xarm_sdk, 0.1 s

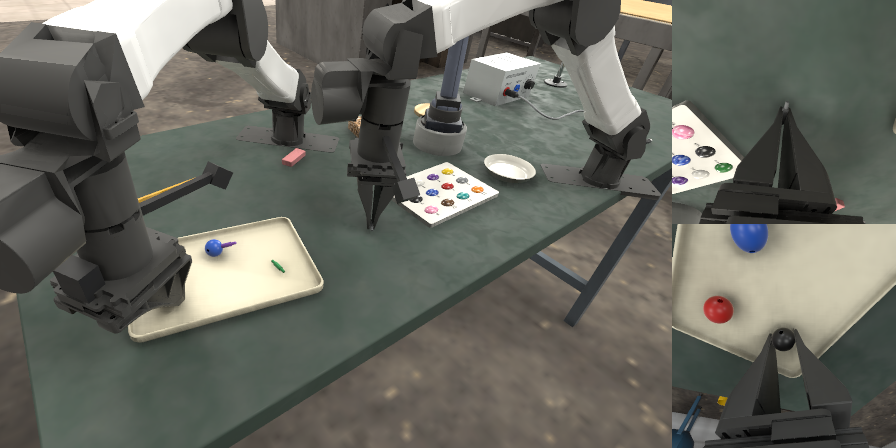R 505 -323 19, 0 -1 -100, 23 97 -1, 22. L 309 -110 12, -1 -1 -100, 17 -98 1, 4. Camera 790 -109 375, -78 -9 -61, -16 99 6
right.set_servo_cartesian([505.5, -323.0, 18.8, -179.6, -0.1, 166.7])
right.set_gripper_position(247)
left.set_servo_cartesian([309.3, -110.2, 12.1, 179.3, 0.9, 9.9])
left.set_gripper_position(51)

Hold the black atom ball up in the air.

right.set_servo_cartesian([506.0, -322.7, 32.8, -179.8, 0.3, 166.6])
right.set_gripper_position(134)
left.set_servo_cartesian([309.1, -111.0, 18.0, 179.1, 1.0, 9.9])
left.set_gripper_position(0)
